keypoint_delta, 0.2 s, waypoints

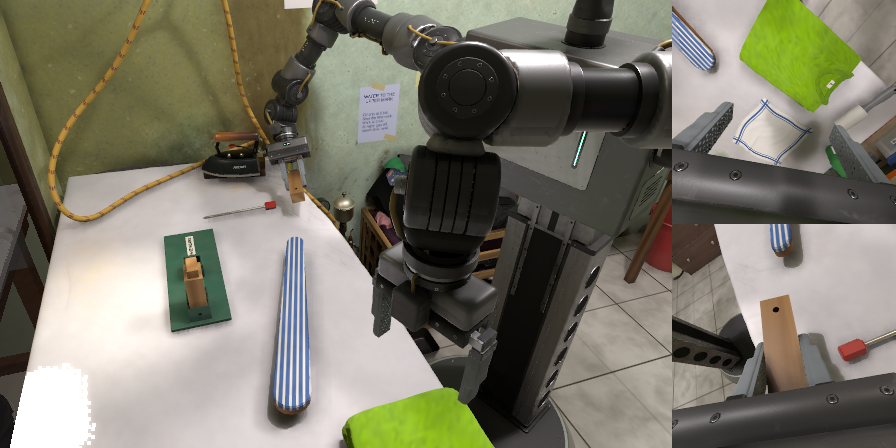R -96 689 1177, 23 66 -72, -97 19 -13, 33. L 101 430 372, 0 100 0, 67 0 -74, 110. Base. Camera 763, 1 57 82, 100 -2 0

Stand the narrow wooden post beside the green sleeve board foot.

R479479471490495493514509513 L499500500 B500500500
